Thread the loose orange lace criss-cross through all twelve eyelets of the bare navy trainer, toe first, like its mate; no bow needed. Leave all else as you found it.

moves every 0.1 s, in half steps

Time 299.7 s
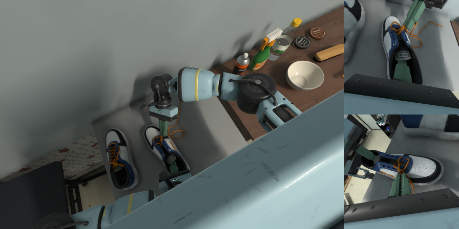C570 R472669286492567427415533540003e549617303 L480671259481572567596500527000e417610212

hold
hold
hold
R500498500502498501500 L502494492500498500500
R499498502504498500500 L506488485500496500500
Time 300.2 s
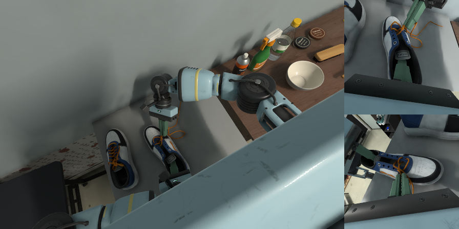C570 R472669286492568427414533540003e549617303 L480670258481572567596500528000e417610212

R499496502505498498500 L508486484
R499496502505498498500 L505484489
R501496503505498498500 L503478495
R501496503505498498500 L499474502
R500496504505498498500 L494470508
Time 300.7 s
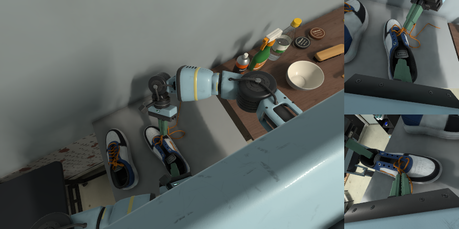C570 R472668286494571430414532540003e548615304 L481665256480572567596500529000e418609213

R498496504504498500500 L489472517e491472495
R499496502504498500500 L484490523e490480493
R499496502507500495500 L483512525e489496490
R500490500524508476500 L488524514
R501484498539520459500e474434498 L496526503
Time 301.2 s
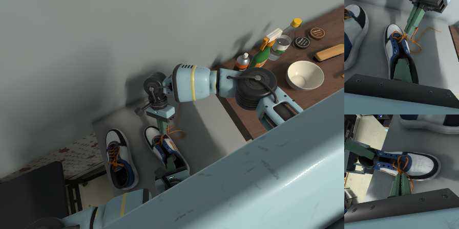C570 R472666287501581441419536547003e546611304 L478665261480572567596500529000e415606211

R503484495542534454500 L503528495
R505488494536544456500 L506528492
R506490492527554460500 L505520494
R505490489523562465500
R506492488521566468500
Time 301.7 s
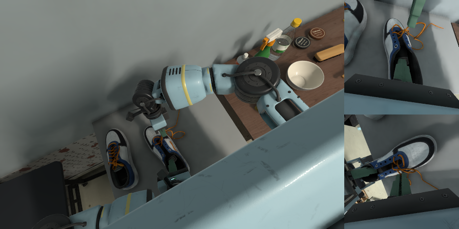C570 R473663284513592462467540586003e542597302 L479670260480572567596500529000e416610212

R506492488518568469500
R505494489516570470500 L500500500
R504496488513570471500e494474495
R500496487509570473500e494476495
R496494487506572476500e499482497
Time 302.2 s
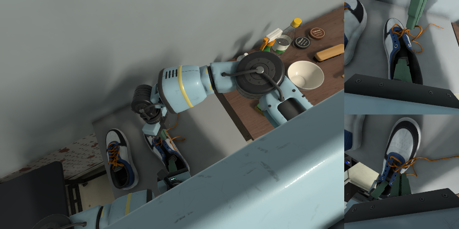C570 R474662281515592465529530591003e540590301 L479670259480572567596500529000e416610212

R496496487505574478500e504484500
R495498488502574479500e506484501
R496496491498572479500
R496496495492572476500
R494498499482568475500
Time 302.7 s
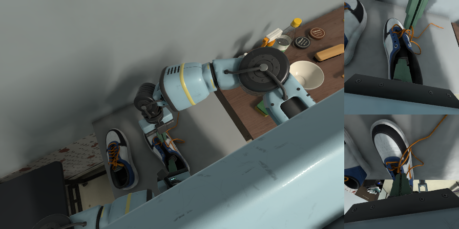C570 R473661279509590457584516551003e542587302 L479670259480572567596500529000e416610212

R492500503470566475500
R491500504463562476500
R492498507458554476500
R492498507461538480500
R494500508464522486500
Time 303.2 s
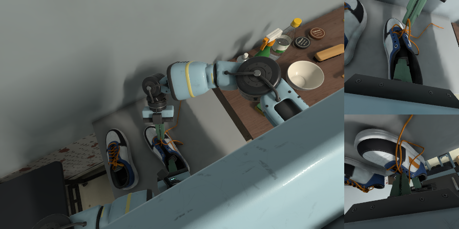C570 R470660280497568426600501497003e544598303 L479670259480572567596500529000e416610212

R496502507467516490500
R498504508469514491500
R499502506480508494500
hold
R498500499
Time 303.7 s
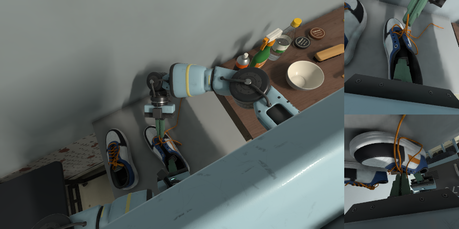C570 R470660282494554416599494490003e542607302 L479669260480572567596500529000e416610212

hold
hold
hold
hold
R497500501524486515500
R495500504546468528500
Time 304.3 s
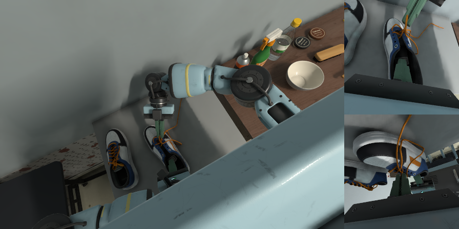C570 R470661282495559419600499493003e542605302 L479670260480572567596500529000e416610212

R494498504550456535500
R496502503542450533500
R497500501531442532500e485466490
R498500499526436529500
R498500499524434528500
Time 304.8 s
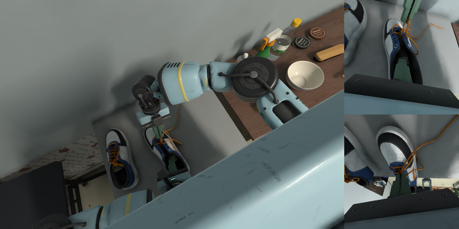C570 R469661282507585447583525550003e539594301 L479669260480572567596500529000e416610211

R500502500521434529500
R499500502512432529500
R500500500503430529500
R500500500497430528500
R500500500497430528500
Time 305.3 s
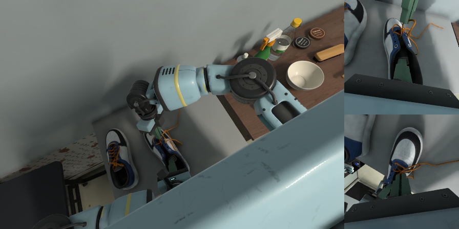C570 R469661282512590459528537589003e537594300 L479670259480572567596500529000e416610211

R500502500495428527500
R500502500495428527500
R502500501494430529500
R500500500492430529500e497504501
R502502501490430528500
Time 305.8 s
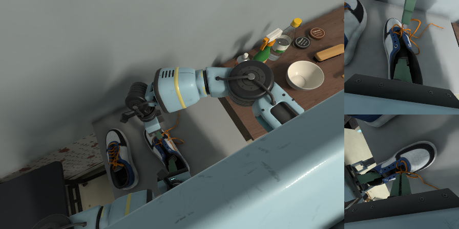C570 R469661282514591462465541584003e537596300 L479670259480572567596500529000e416610211

R499500502488430528500
R499500502489430526500
R499500502489432526500
R500502500491444522500
R502502501492458516500
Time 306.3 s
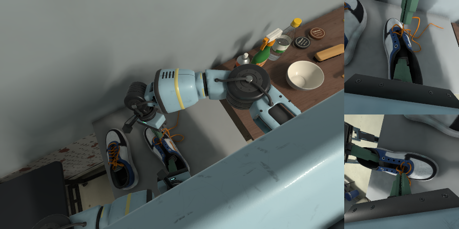C570 R469661283515591461414532540003e537600300 L479670259480572567596500529000e416610212

R500500500493464514500
R499500502495466513500
R499500502498480508500
R500500500499494502500
hold
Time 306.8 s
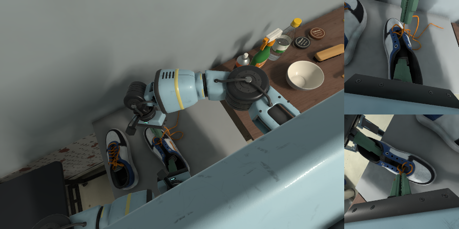C570 R469661283516591461406526521003e536601299 L479670259480572567596500529000e416610212

hold
hold
R501500498
R505498494498506499500
R512496490498512499500
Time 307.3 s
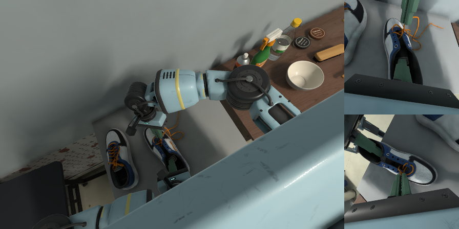C570 R470661282516590460407527524003e537601300 L479670259480572567596500529000e416610212

R516494490499514497500
R517494493499514497500
R519496494496518498500
R520496497496520498500
R522496500495520497500
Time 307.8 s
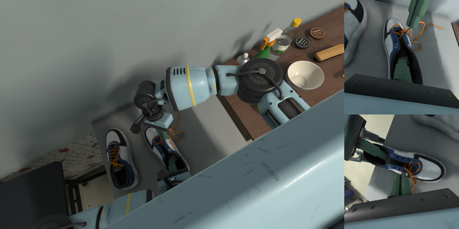C570 R474660281511590457411529536003e544601304 L479670259480572567596500529000e416610212

R521496502494520499500
R519496503490524502500
R514494507487528504500e545502517
R511492513486530506500
R510492516488528505500
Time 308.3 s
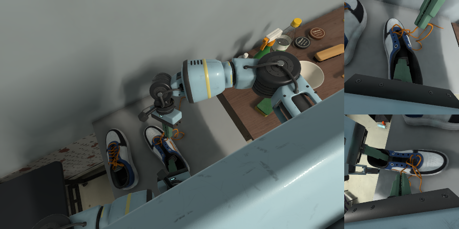C570 R479658283497584447423532555003e556601308 L479670259480572567596500529000e416610212

R505496512492516503500
R500498504496506503500
hold
hold
hold
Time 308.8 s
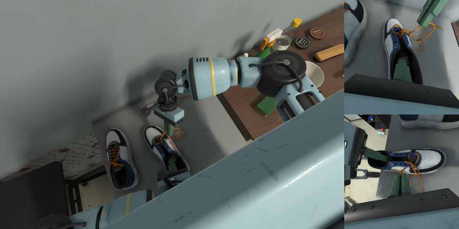C570 R479658284493583445425532558003e560602309 L479670259480572567596500529000e416610212

hold
hold
R496496494492508507500
R494494490481516515500
R492494489477518518500
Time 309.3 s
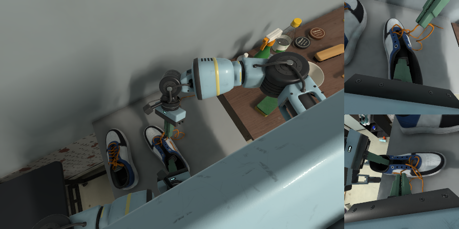C570 R478657282483577439427532561003e563605310 L479670259480572567596500529000e416610212

R489494487477518518500
R488494485479518519500
R489496483478520520500
R487498482478520520500
R487502482479520519500
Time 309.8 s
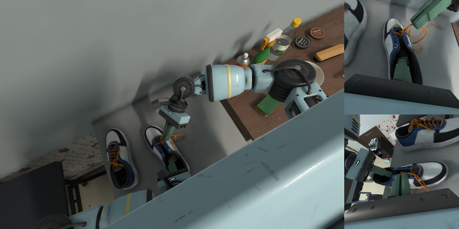C570 R475656278459559430433533567003e573614310 L479670259480572567596500529000e416610212

R483508480481522519500
R484514478481522519500
R485516481485520517500
R486516484488516514500
R487514486493508510500
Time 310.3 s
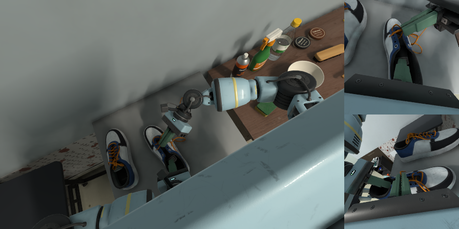C570 R471660273440542432440533573003e580624307 L479670259480572567596500529000e416610212

R490514488
hold
R497504496
hold
hold
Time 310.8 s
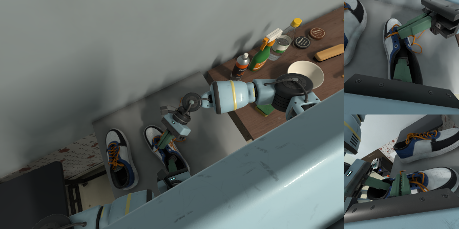C570 R469661272439541432440533573003e579627307 L479670259480572567596500529000e416610212

hold
hold
hold
hold
R500502500
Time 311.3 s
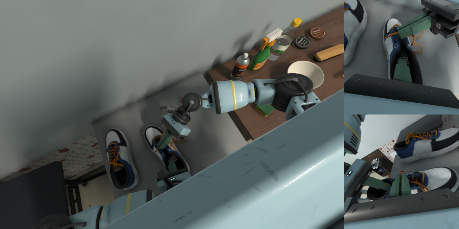C570 R469661272440541432440533573003e579627307 L479670259480572567596500529000e416610212

R501506498
R502510496
R500510496
R499510497
R499510497
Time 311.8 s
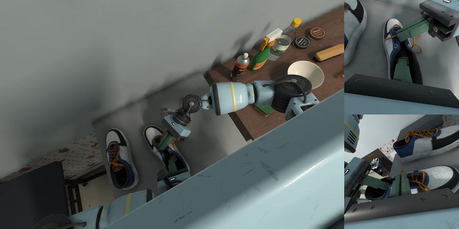C570 R469663271439540432440533573003e579628306 L479669259480572567596500529000e416610212

R500500500
hold
hold
hold
hold
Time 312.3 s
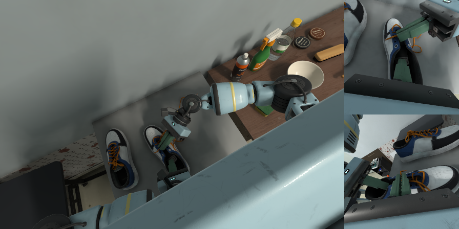C570 R470663271440541432440533573003e579628306 L479670259480572567596500529000e416610212

hold
hold
R498500504
R496500507498502499500
R495502506
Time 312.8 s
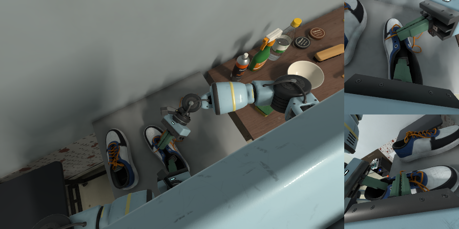C570 R469663272439540432441534573003e579628306 L479670259480572567596500529000e416610212

R495502506
R495502506
R495502506
R495504506
R494504508
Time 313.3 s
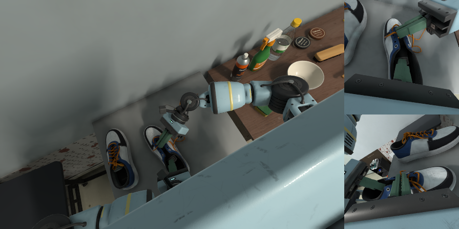C570 R468663273439540432441534573003e577628306 L479670259480572567596500529000e416610212

R494504508
R496504507
R498504504
hold
hold
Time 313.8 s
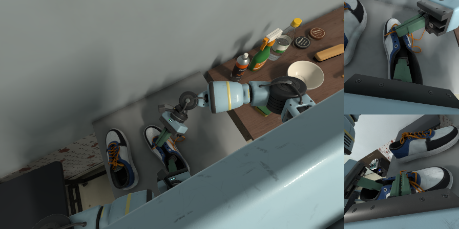C570 R467664275439540432441534573003e576629306 L479670259480572567596500529000e416610212

R500500500
hold
R500492500
R503484499501498498500
R506472505506490492500
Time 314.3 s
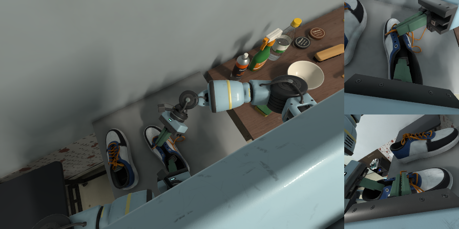C570 R467663275440541432440534573003e576628306 L479670259480572567596500529000e416610212

R508466511514480487500
R509468518517474484500
R510476521517472484500
R509482518518470487500
R510488516517470489500
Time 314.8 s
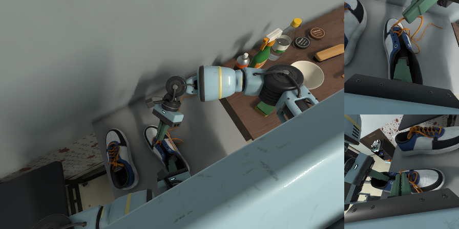C570 R470655279465559427427532561003e567617309 L479670259480572567596500529000e416610212

R508492515518470491500
R508496515518470491500
R508496515518468491500
R508498515518468491500
R506500514518468491500
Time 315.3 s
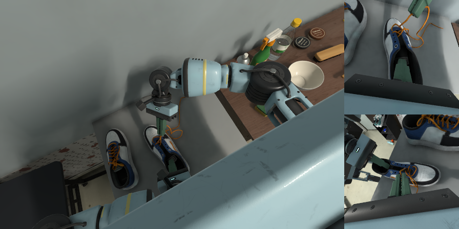C570 R472654283488571431416529545003e554610307 L479670259480572567596500529000e416610212

R505500512518470491500
R504500509513480493500
hold
hold
hold
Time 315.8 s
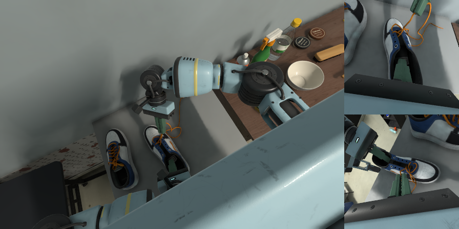C570 R473654285501577436411530535003e548606305 L479670259480572567596500529000e416610212

hold
hold
hold
hold
hold
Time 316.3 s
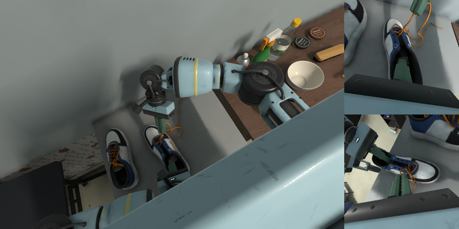C570 R473654285501577436411529535003e548606305 L479670259480572567596500529000e416610212

R501498503499526484500
R501496507500552466500e512482506
R503494511497562458500
R503492508497564458500
R503496508497564458500
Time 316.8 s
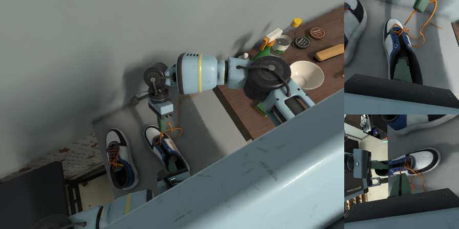C570 R473653287495577437450553569003e551603306 L479670259480572567596500529000e416610212

R503496508497564458500
R502498505495564457500
R503498504492562458500e513480505
R502500501489564461500
R501500503489564461500
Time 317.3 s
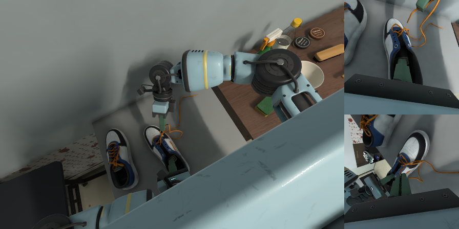C570 R474653288487576437518565574003e555599308 L479670259480572567596500529000e416610212

R502500501487564460500
R502502501486564461500
R503502504486564461500
R503502504487564460500e514474503
R501502503484562460500
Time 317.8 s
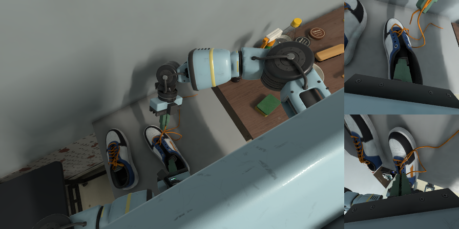C570 R474653288479575437572555543003e560595309 L479670259480572567596500529000e416610212

R501500503482562461500
R503502504479562462500
R502502505476562463500
R500504504475562462500
R500504504475562462500
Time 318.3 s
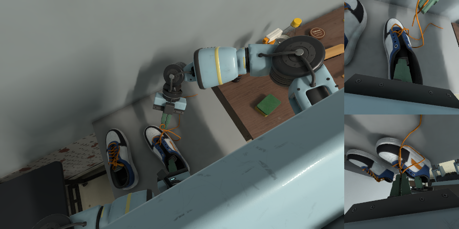C570 R474654289470572437595526484003e563591310 L479670259480572567596500529000e416610212

R502506505476562463500
R502506505476562463500
R499506506475562462500e504474497
R500506504472560463500
R500506504471560465500
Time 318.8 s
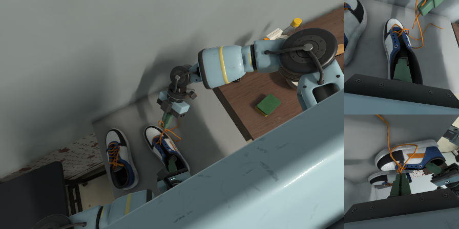C570 R474655291459570441568481429003e566586310 L479669259480572567596500529000e416610212

R501508503469560464500
R500506504466560465500
R498506504468556466500
R498506504475546474500e509496500
R500506500481536479500
